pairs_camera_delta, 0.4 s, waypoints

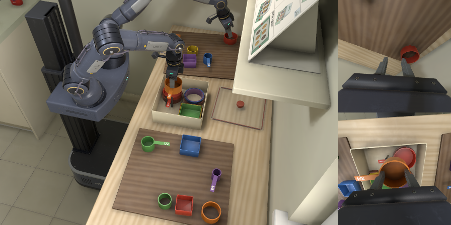R 21 -140 1437, 0 65 76, 21 -74 64, 56. L 338 -452 1731, 35 54 77, -25 -74 63, 38. Base. Camera 1143, 0 -65 -76

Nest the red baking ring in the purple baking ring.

R: position x=-3 y=-26 z=+28 rotation rx=+0.4 ry=+0.3 rz=+0.5 grip=+3 | L: position x=+32 y=-42 z=+60 rotation rx=+0.8 ry=-0.4 rz=-4.9 | base forward=+0 left=+0 turn_left=+0.0
